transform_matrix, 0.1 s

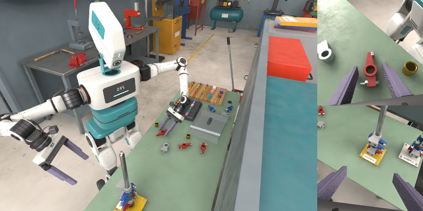R 389 -371 255, 42 41 -81, 70 -72 0, 110. L 278 213 20, -8 -69 -72, -99 11 0, 57. Base. Camera 967 -444 917, -61 54 -58, 67 75 0
right matrix: 0.581 0.697 0.420 0.389 0.563 -0.717 0.410 -0.371 0.587 -0.001 -0.810 0.255; gripper: 0.110
left matrix: -0.074 -0.994 -0.077 0.278 -0.714 0.107 -0.692 0.213 0.696 0.004 -0.718 0.020; gripper: 0.057
base: 0.000 0.000 0.000

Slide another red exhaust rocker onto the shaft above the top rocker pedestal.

right matrix: 0.581 0.697 0.420 0.389 0.563 -0.717 0.410 -0.371 0.587 -0.002 -0.809 0.255
left matrix: -0.079 -0.994 -0.072 0.278 -0.717 0.107 -0.689 0.212 0.693 -0.003 -0.721 0.020; gripper: 0.019
